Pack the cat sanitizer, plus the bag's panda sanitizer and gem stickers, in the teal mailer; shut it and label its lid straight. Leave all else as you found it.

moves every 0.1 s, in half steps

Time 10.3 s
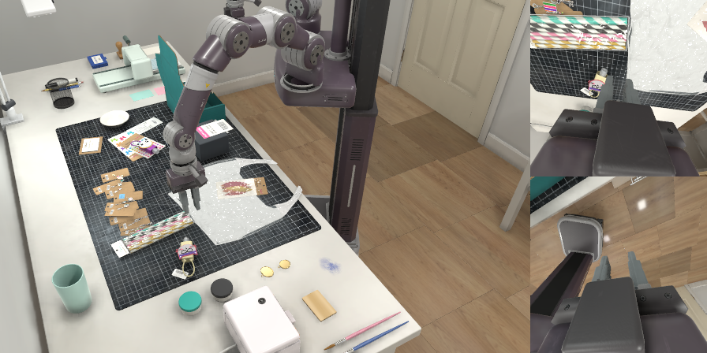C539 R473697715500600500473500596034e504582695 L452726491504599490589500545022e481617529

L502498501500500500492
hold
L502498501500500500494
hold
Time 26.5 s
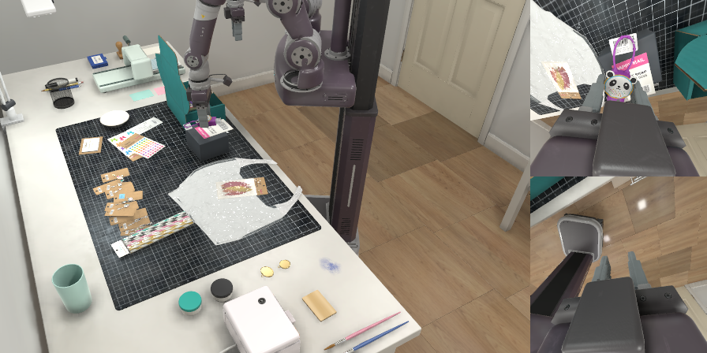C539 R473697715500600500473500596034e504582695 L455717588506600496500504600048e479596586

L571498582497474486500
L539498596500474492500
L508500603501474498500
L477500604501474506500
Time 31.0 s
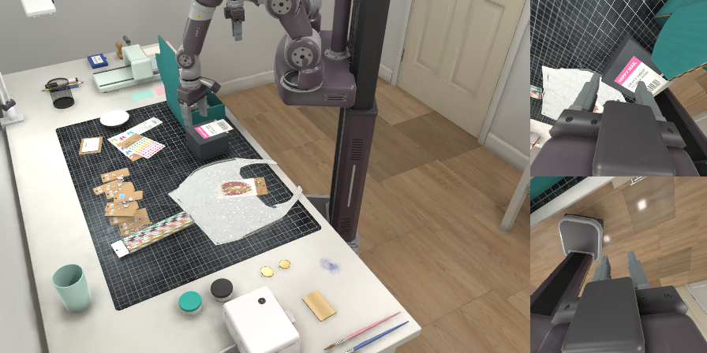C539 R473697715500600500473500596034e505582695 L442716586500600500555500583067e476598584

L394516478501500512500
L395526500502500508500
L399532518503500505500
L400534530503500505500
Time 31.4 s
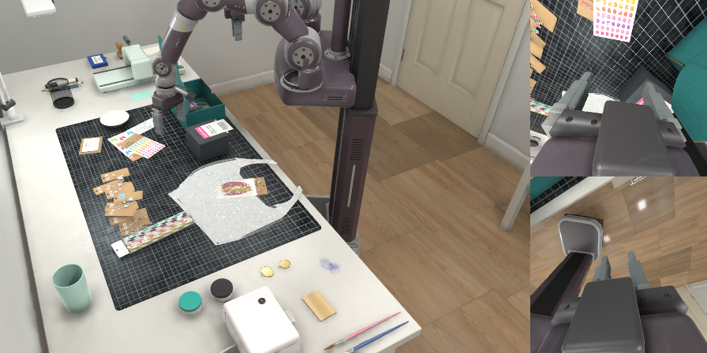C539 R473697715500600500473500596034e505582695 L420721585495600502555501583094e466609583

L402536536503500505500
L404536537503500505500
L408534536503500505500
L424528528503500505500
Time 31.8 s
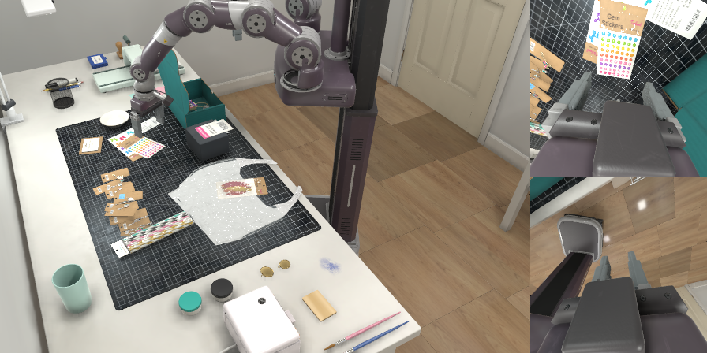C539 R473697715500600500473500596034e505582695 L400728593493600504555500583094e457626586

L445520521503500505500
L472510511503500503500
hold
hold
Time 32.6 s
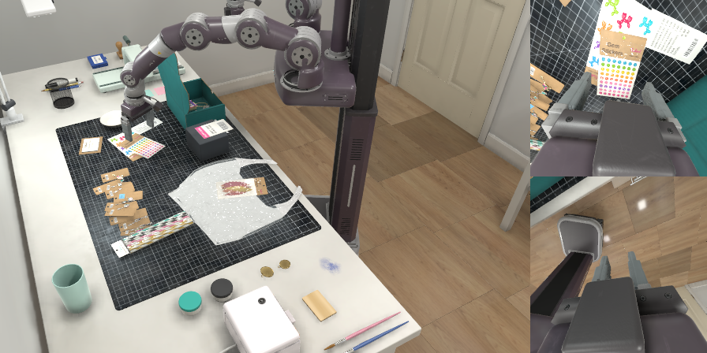C539 R474697715500600500473500596034e505582695 L391735596492600505555500584094e453640588

L487558507500498502500
L493546506
L499530502
L502522500
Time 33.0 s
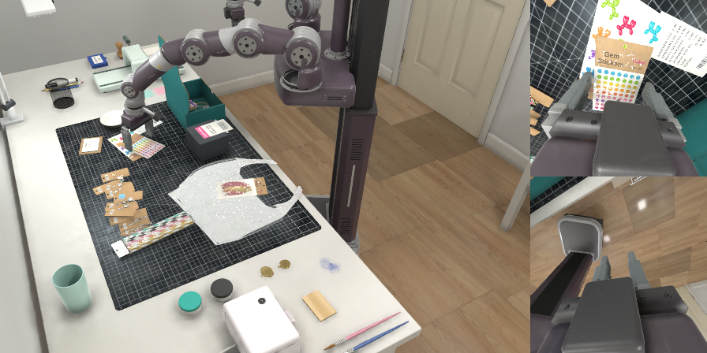C539 R473697715500600500473500596034e505582695 L389746598492599505554500584094e453651589

L500518500
L502512500
L502504500
hold
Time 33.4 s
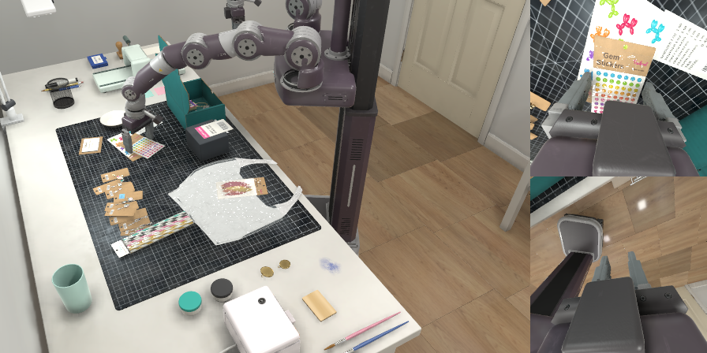C539 R474697715500600500473500596034e505582695 L389748598491599505554501584094e453654589

hold
L504502499502500500496
L504500499
L504500499501500498496
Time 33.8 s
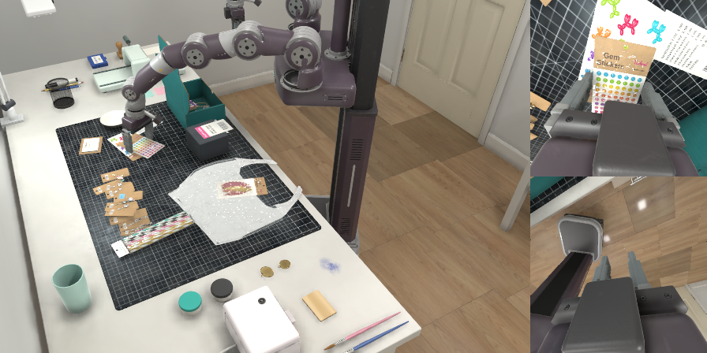C539 R473697715500600500473500596034e505582695 L389748598491599505554501584090e453654589

hold
hold
L504502499500500500496
hold
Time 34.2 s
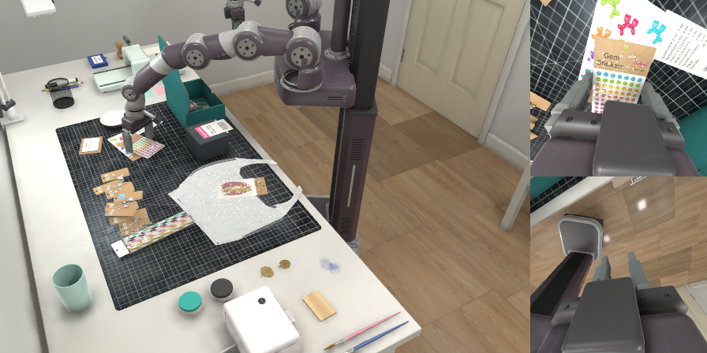C539 R474697715500600500473500596034e505582695 L389748598491599505554501584089e453654589

hold
hold
L506474499
L511446495
L526422488
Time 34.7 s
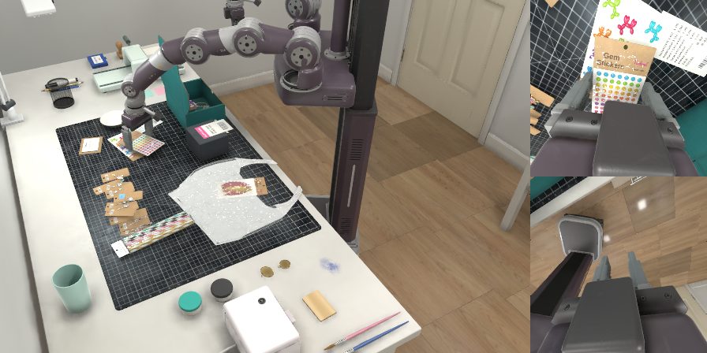C539 R473697715500600500473500596034e505582695 L390743597491599505554501584089e453647589

L550416478
L568416467500504498500
L581424460497508497500
L592440456497510497500
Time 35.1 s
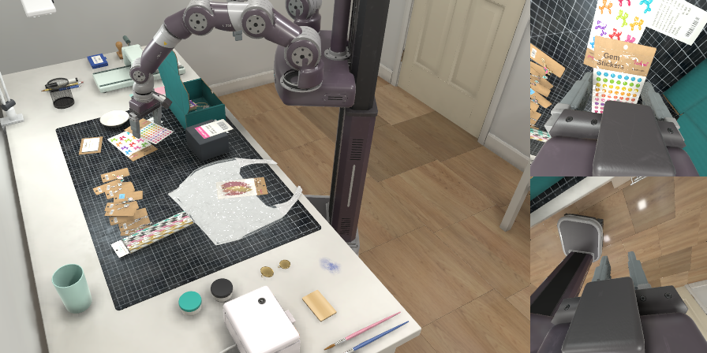C539 R474697715500600500473500596034e505582695 L402727592491599505556501583089e459623585

L600454452495512495500
L603464449493516496500
L606468452493516496500
L611472464494516493500
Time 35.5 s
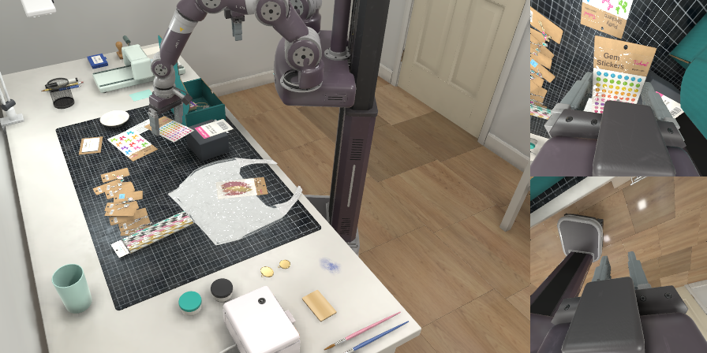C539 R473697715500600500473500596034e505582695 L423719582492600502564503577089e469606581

L615476481493516489500
L613482508494516485500
L611488535496516482500
L605494555495514481500
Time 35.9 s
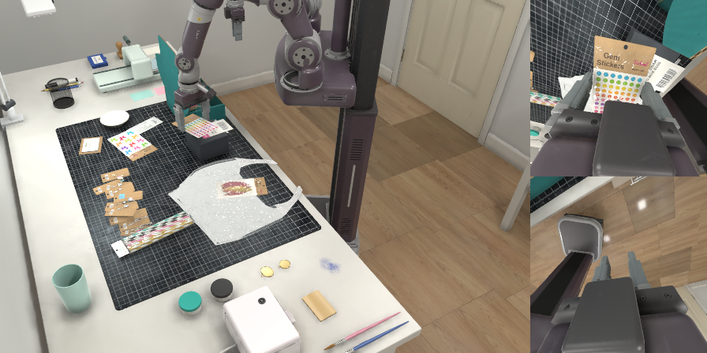C539 R474697715500600500473500596034e505582695 L443715581499600499572501570089e479597583

L595498570498512482500
L572498586501512485500
L544498601504512489500
L505498608505512497500
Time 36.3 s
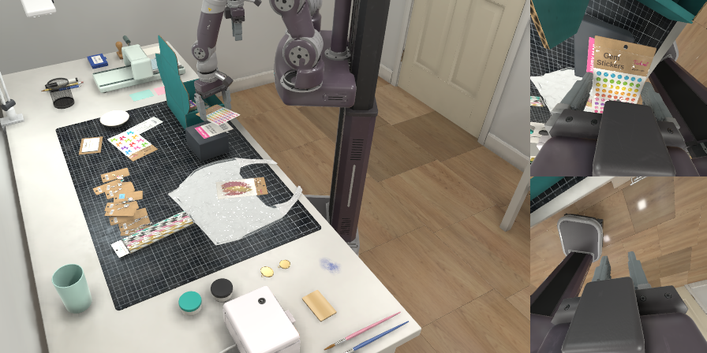C539 R474697715500600500473500596034e504582695 L461715600511599497578494562089e483595594

L472500609507512504500
L453500608510510508500
L447498605511510510500
L442498604511510512500
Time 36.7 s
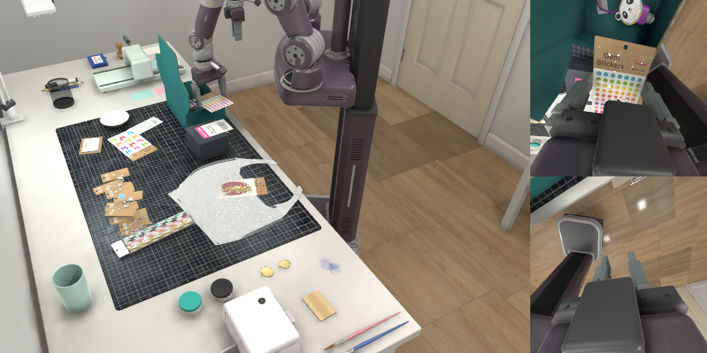C539 R473697715500600500473500596034e504582695 L453715623507600500583494556089e482599606

L442498604509510512500
L443498606509510512500
L444502602509510512500
L448524586509508512500
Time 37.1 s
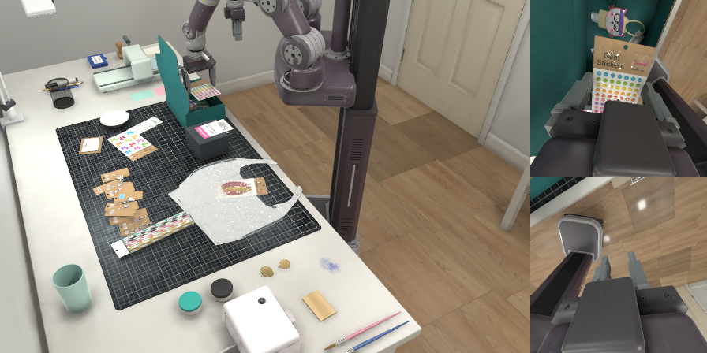C539 R473697716500600500473500596034e505582695 L441716644499600505587498550089e479606616

L458548565508506508500
L473572535505504505500
L484582510
L493576497503500503500
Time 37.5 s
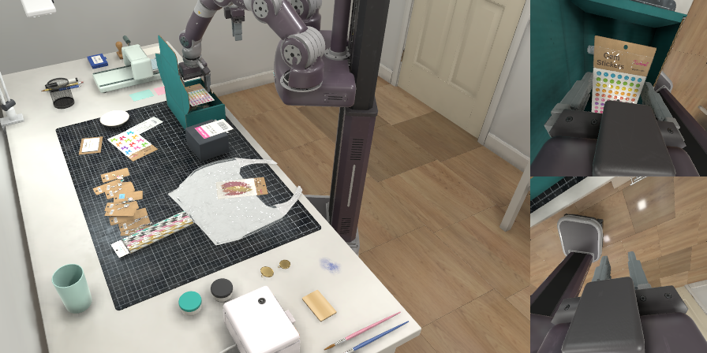C539 R473697716500600500473500596034e505582695 L434729653496600508588499547089e474620622

L497560497
L500548498
L501538498
L501520498
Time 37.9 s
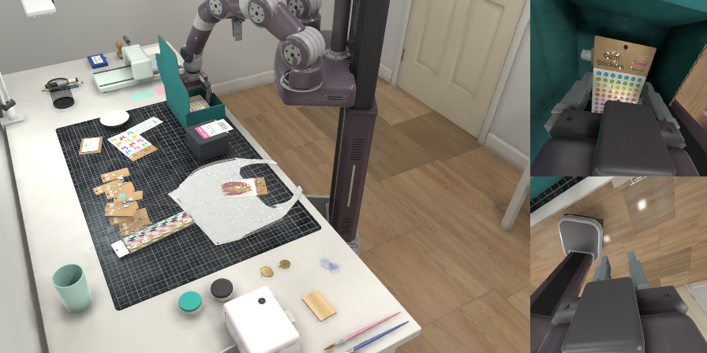C539 R474697715500600500473500596034e505582695 L434741653495599509588500547089e472629623

hold
hold
hold
L502498500500500500510
hold
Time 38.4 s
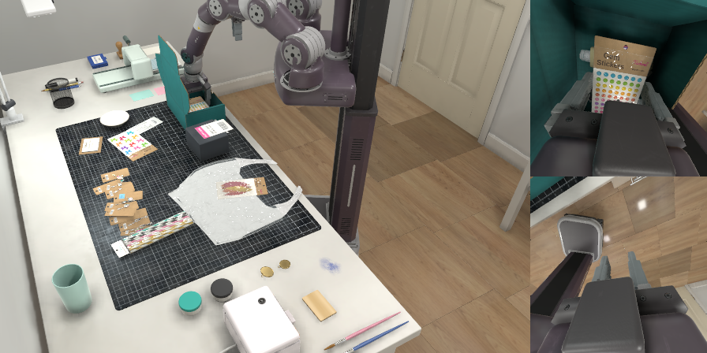C539 R473697715500600500473500596034e505582695 L434741653495599509588500547089e472630623

hold
hold
L504484499
L506458501
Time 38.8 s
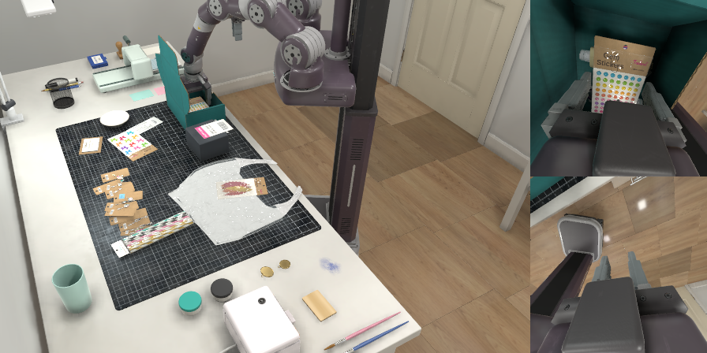C539 R473697715500600500473500596034e505582695 L434741653495599509588500547094e472629623

L511428504
L515404503
L524400488500502498500
L536412461497508495500
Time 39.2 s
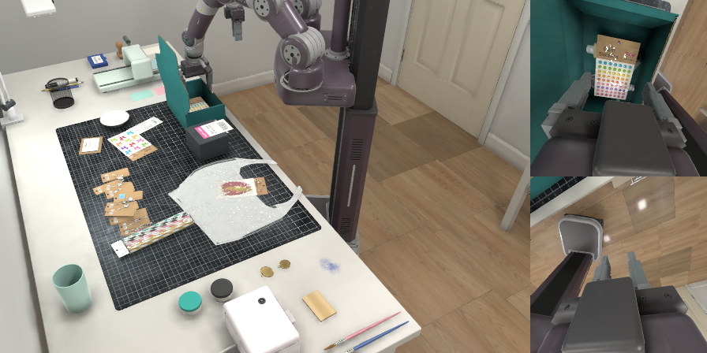C539 R474697716500600500473500596034e505582695 L437723653495599509589500547094e477614620

R501500485500494500500 L546440432496510493500
R498506464500484500500 L551470412496512491500
R494514440500472500500 L554492399493514489500
R491518418500462500500 L555498395493516489500
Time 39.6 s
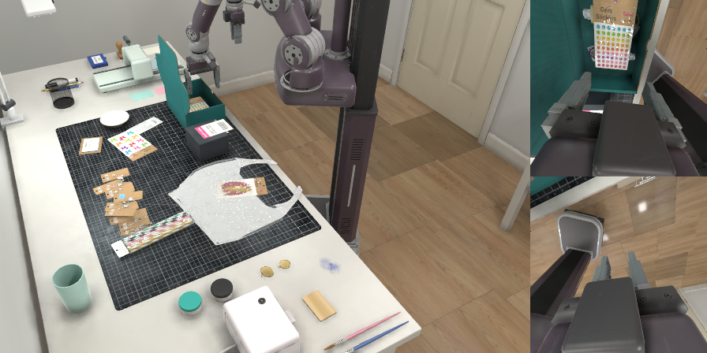C539 R473699709500600500463500593034e503582692 L447715636501600507592497539094e481602611

R490522406500456500500 L555498395493516489500
R489522402500452502500 L555498395493516489500
R491524401498452500500 L557500394493516489500
R489524402498452500500 L557500394491516490500
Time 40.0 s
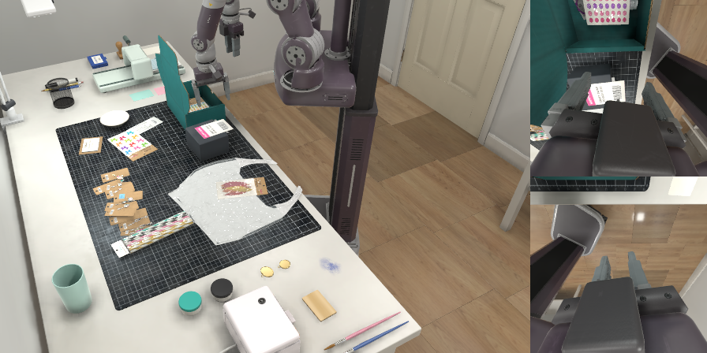C539 R470704689500600501434499576034e497584682 L458715615508600503596491528094e483597601

R489524402498454500500e484510469 L549500392492516492496e499482451
R489524402498454500500e472518443 L535500389495518497500e497490472
R489524400498452500500e471520437 L515502390499524502496e500490438
R489524400498452500500e475522436 L486504390500530510500e500496432
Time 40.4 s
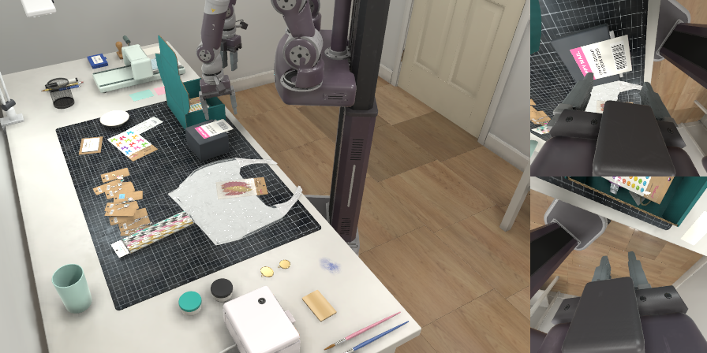C539 R467710668501600501413500549034e491588670 L465715593510599499598490515086e484594589

R487524402498454500500e481524439 L471504404502528516496e499500436
R488522406498454500500e483524438 L468502427502522516500
R490520416496460501500 L477500454501516512496
R493516436496468501500 L489500480
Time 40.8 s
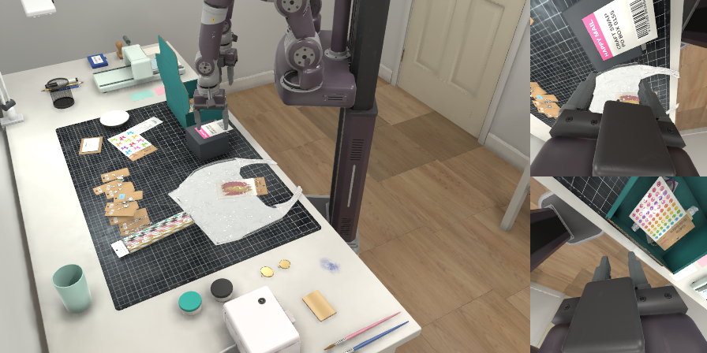C539 R464715649500600501402500519034e488593657 L459716577501600500600499498078e483594578

R497510460498480500500 L497498495499502502496
L500498500
R501500498498498500500 L502498501500500500496
L502498501
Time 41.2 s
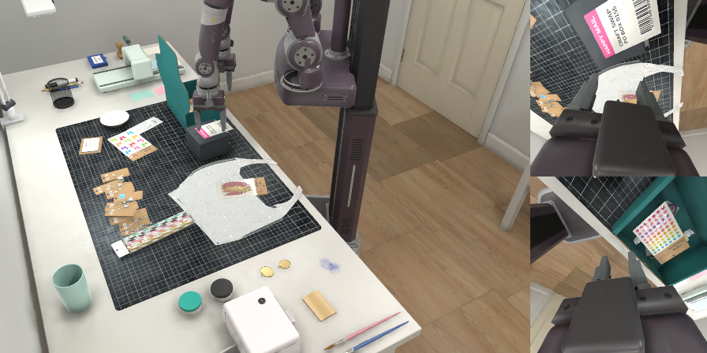C539 R463716643500600501401500510034e487595653 L459716576500600500600500497070e483594578

L502498501500500500496
hold
L502498500500500500496
L500498500
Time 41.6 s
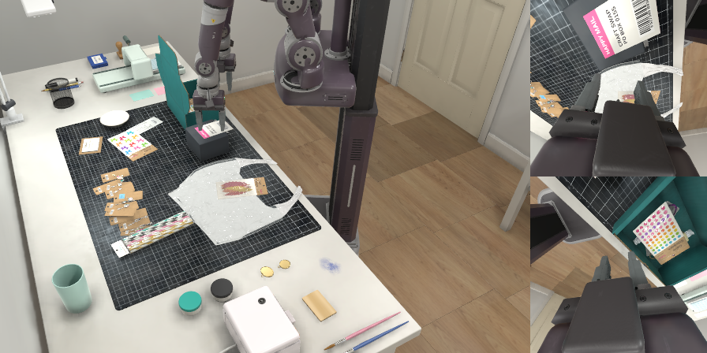C539 R463716643500600500400500510034e487595653 L459716576500600500600500497062e483594578

L500500502500500500496
L502500501
L502498501500500500496
B500497502
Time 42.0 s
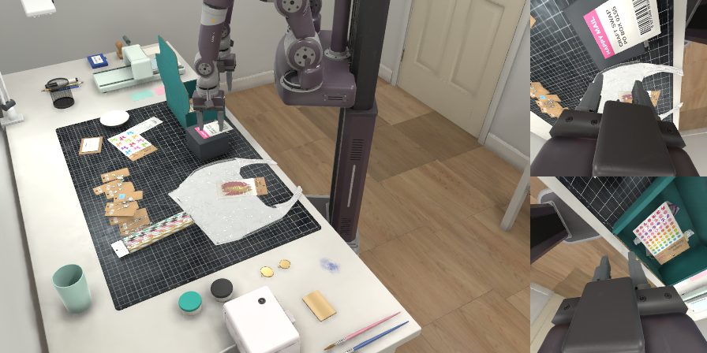C539 R463716643500600500400500510034e487595653 L459716576500600500600500497054e483594578

L502498500498500500496 B500490507
L502498501 B500481515
R501498506 L503498505500500500496 B501470523
L502496508 B501461530
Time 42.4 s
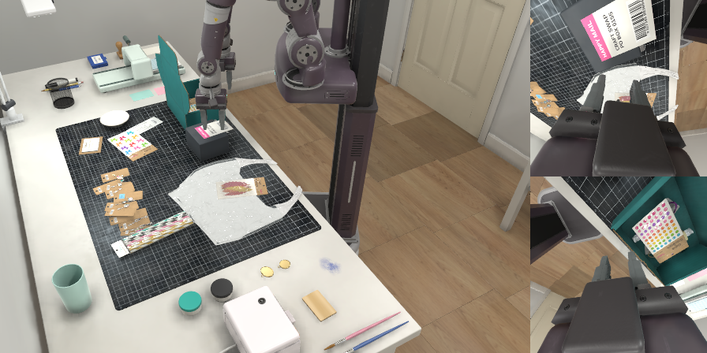C539 R463716647500600501400500506034e487595658 L461716579500600500600500501046e485594583

L501496506500500500496 B502452536
L501498504 B502446541
L502500501498500500496 B503440546
B503435550
